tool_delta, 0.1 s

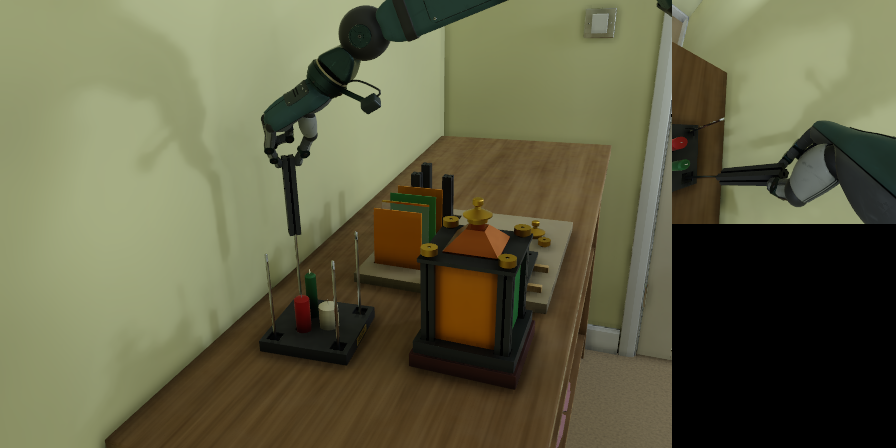R -94 286 968, -11 91 39, -97 -2 -24, 6, tips 16 32 124, 15 62 125, 7 45 62. Base. Camera 1353, -2 38 92, 100 6 0

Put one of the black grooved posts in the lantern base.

R502500505500501501494t501511497i502489497m500500500 B500500500
